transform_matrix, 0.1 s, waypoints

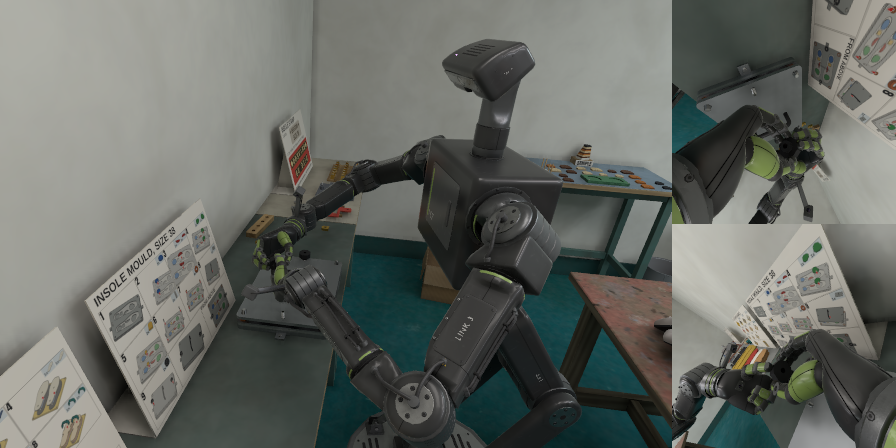R 455 -64 176, -16 97 -15, 99 16 -5, 29, tips 15 24 124, 24 68 125, 6 68 125, -10 40 66, -21 39 59. L 451 -51 174, 22 -97 14, -3 14 99, 27, tips 15 -25 124, 23 -67 125, 7 -65 125, -10 -43 57, -22 -42 52. Base. Camera 417 799 699, -10 -89 -44, -99 9 5
right matrix: 0.023 0.986 -0.165 0.455 0.156 0.159 0.975 -0.064 0.988 -0.048 -0.150 0.176; gripper: 0.029; thumb: 0.015 0.024 0.124; index: 0.024 0.068 0.125; middle: 0.006 0.068 0.125; ring: -0.010 0.040 0.066; little: -0.021 0.039 0.059
left matrix: 0.975 -0.032 0.218 0.451 0.220 0.137 -0.966 -0.051 0.001 0.990 0.140 0.174; gripper: 0.027; thumb: 0.015 -0.025 0.124; index: 0.023 -0.067 0.125; middle: 0.007 -0.065 0.125; ring: -0.010 -0.043 0.057; little: -0.022 -0.042 0.052
base: 0.000 0.000 0.000

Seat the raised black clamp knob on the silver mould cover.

right matrix: 0.012 0.984 -0.176 0.455 0.153 0.172 0.973 -0.064 0.988 -0.039 -0.149 0.176; gripper: 0.013; thumb: 0.016 0.034 0.122; index: 0.023 0.064 0.125; middle: 0.006 0.065 0.124; ring: -0.010 0.040 0.061; little: -0.020 0.040 0.056
left matrix: 0.976 -0.027 0.218 0.450 0.220 0.122 -0.968 -0.052 0.000 0.992 0.125 0.174; gripper: 0.013; thumb: 0.016 -0.032 0.122; index: 0.024 -0.063 0.124; middle: 0.006 -0.062 0.124; ring: -0.010 -0.042 0.057; little: -0.021 -0.041 0.053
